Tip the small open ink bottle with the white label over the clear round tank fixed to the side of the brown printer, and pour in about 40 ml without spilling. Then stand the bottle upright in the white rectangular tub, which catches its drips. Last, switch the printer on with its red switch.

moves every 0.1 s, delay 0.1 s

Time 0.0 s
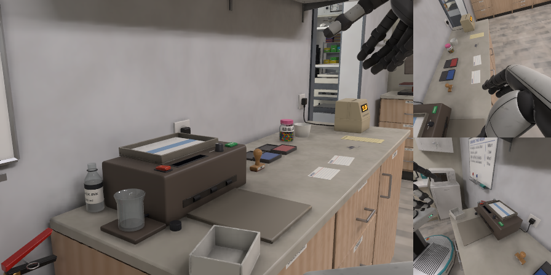C512 R578497450436568536570532564136t521485675i530648677m506649678r482650673l460647646e575456303

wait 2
R500500500i501500500m501500500r500485502l500497502
Ri503500500m502500500r501441491l502469509
Rm503500500r502417458l509424494
Ri502501500r503433425l510416454
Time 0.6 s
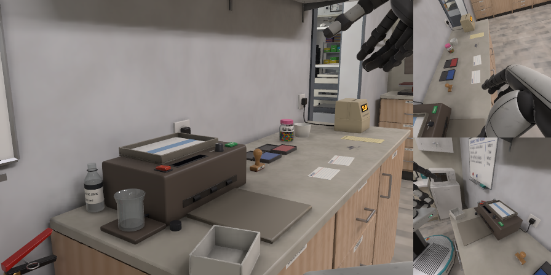C512 R578497450436568536570532564136t521485675i533648677m508649678r483585659l464605654e575456303

Rr502472437l506449436
Rr501495469l501488453
Rr501500493l500501483
Rr501500497l500502494
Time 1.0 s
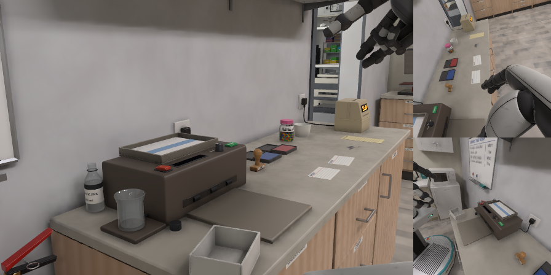C512 R578497450436568536570532564136t521484675i533648677m509649678r486557596l469554589e575456303

R501503500l501501496
R501509500l501500497e500509500
R500517500l501500498e500518500
R500523500e500522500
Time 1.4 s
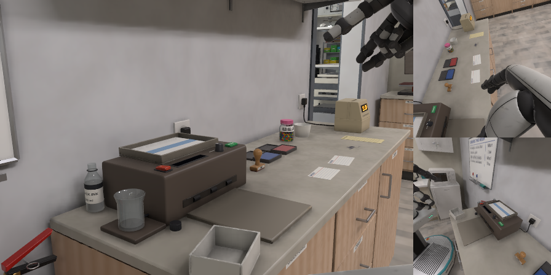C512 R578503450436568536570532564136t521484675i533648677m509649678r486557594l470555585e575460303

R500525501e500521500
R501523501e500520500
R501518500e500520500
R501508500e500516500
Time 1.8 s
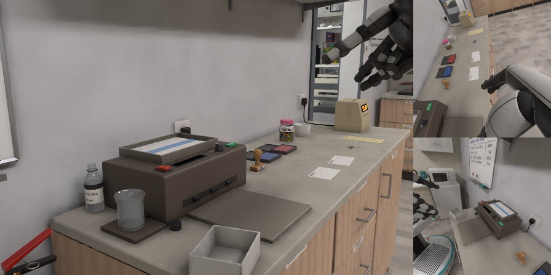C512 R578512450436568536570532564136t521484675i533648677m509649678r486557594l470556585e575469303

hold
R500499500
hold
hold
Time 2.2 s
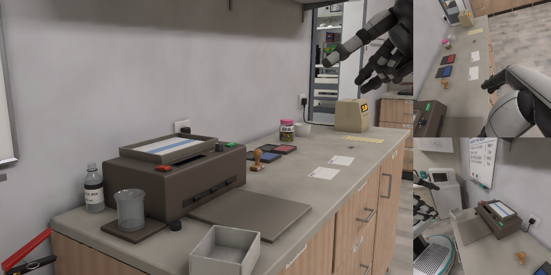C512 R578511450436568536570532564136t521484675i533648677m509649678r486557594l470556585e575471303

R490501506501497498500t500501500i501499500m500499500
R478502514502494496500t500506502i501493501m500493500
R467503521503491495500t500511501i500489500m500488500
R458504525504488494500t500515501m500488500
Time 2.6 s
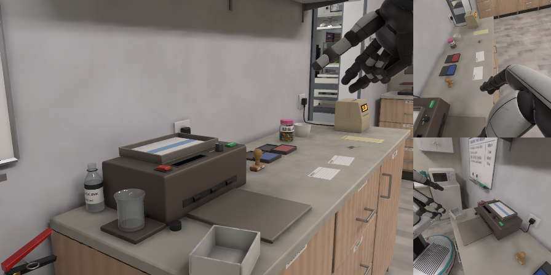C512 R569512456437570532566527570128t521491677i533638680m509642678r486557594l470556585e581468306

R453504527504488493500t500511500i500497498m500488500
R450504526504488493500t500510500i500494499m500488500
R450504524505488494500t500511500i500489500m500488500
R451504522505489494500t500511500i500489500m500488500
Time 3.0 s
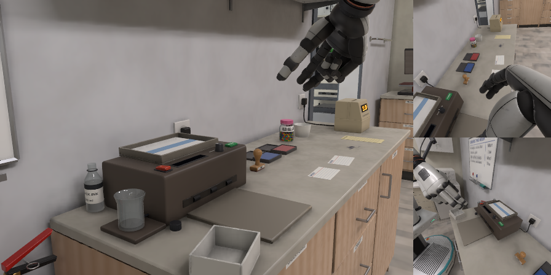C512 R546515468441577523552515584095t521509677i533626678m509624678r486557594l470556585e589463319

R449505520505489494500t500510500i500488500m500488500
R449506519504489495500t500509500i500488500m500488500
R448507517504489495500t500509500i500488500m500488500
R448508516504489495500t500509500i500488500m500488500
